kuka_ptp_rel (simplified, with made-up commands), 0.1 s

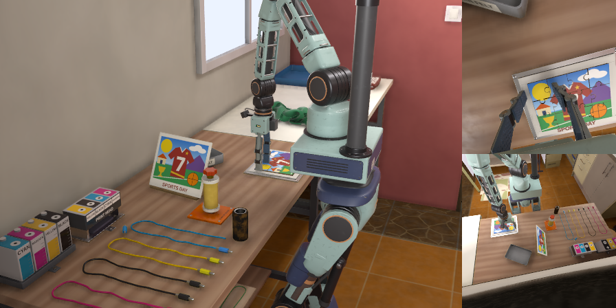R joints 31 36 0 136 1 8 -32, 303 -168 36, 0 0 -100, -1 -100 0, 65. Torso joints 411. Base. Camera -315 1530 795, 37 -85 -37, -92 -40 -1

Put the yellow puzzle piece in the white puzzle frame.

PTP_REL {A1 0.11, A2 -2.40, A3 -0.06, A4 0.35, A5 -0.12, A6 2.08, A7 -0.05}
GRIP(105.2)
